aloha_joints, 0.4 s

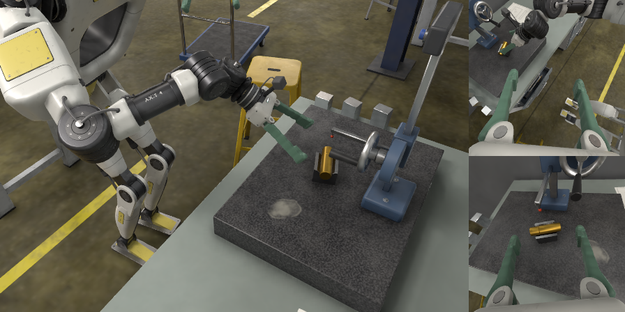R joints 89 28 -60 97 -51 -56 -76, 764 -126 1035, 79 17 -60, 21 -98 0, 124. L joints 129 32 -55 139 -80 5 -46, 419 30 1257, 32 -60 -73, -93 -35 -11, 124. Torso joints 466. Camera 958 -894 1694, -33 65 -68, 89 45 0
[2.249, 0.556, -0.965, 2.433, -1.398, 0.089, -0.811, 1.00, 1.545, 0.493, -1.048, 1.697, -0.899, -0.978, -1.321, 1.00, 0.466]

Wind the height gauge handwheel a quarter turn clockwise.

[2.249, 0.558, -0.965, 2.432, -1.397, 0.090, -0.812, 1.00, 1.618, 0.395, -0.905, 1.543, -1.210, -1.084, -1.090, 0.50, 0.466]
